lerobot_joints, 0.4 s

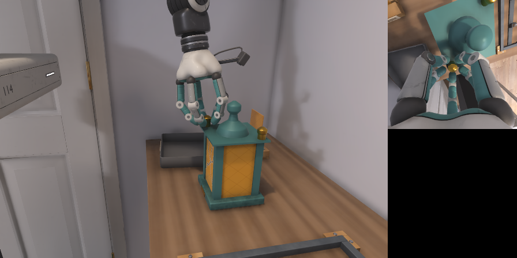R joints -14 20 126 -21 30 -166, 502 62 174, 14 -15 -98, -94 -31 -9, 28, tips 0 -22 146, 21 -8 147, 14 17 146, -13 18 146, -21 -7 146. Torso joints 768. Base. Camera 369 -463 342, 19 92 -34, 98 -19 1
{"j1.pos": -13.5, "j2.pos": 19.9, "j3.pos": 125.8, "j4.pos": -21.0, "j5.pos": 29.8, "j6.pos": -166.5, "grip.pos": 18, "thumb_x.pos": 0.0, "thumb_y.pos": -22.3, "thumb_z.pos": 146.4, "index_x.pos": 21.5, "index_y.pos": -7.9, "index_z.pos": 146.9, "middle_x.pos": 13.6, "middle_y.pos": 17.3, "middle_z.pos": 146.4, "ring_x.pos": -12.6, "ring_y.pos": 17.8, "ring_z.pos": 146.0, "little_x.pos": -21.2, "little_y.pos": -6.7, "little_z.pos": 146.0, "t1.pos": 767.9, "forward.pos": 0.0, "left.pos": 0.0, "turn_left.pos": 0.0}

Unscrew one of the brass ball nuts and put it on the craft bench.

{"j1.pos": -13.6, "j2.pos": 19.9, "j3.pos": 125.9, "j4.pos": -21.1, "j5.pos": 29.7, "j6.pos": -121.7, "grip.pos": 18, "thumb_x.pos": 0.0, "thumb_y.pos": -22.0, "thumb_z.pos": 146.3, "index_x.pos": 20.4, "index_y.pos": -6.7, "index_z.pos": 146.9, "middle_x.pos": 13.7, "middle_y.pos": 17.9, "middle_z.pos": 146.7, "ring_x.pos": -12.7, "ring_y.pos": 17.6, "ring_z.pos": 146.2, "little_x.pos": -21.0, "little_y.pos": -7.1, "little_z.pos": 146.7, "t1.pos": 767.9, "forward.pos": 0.0, "left.pos": 0.0, "turn_left.pos": 0.0}
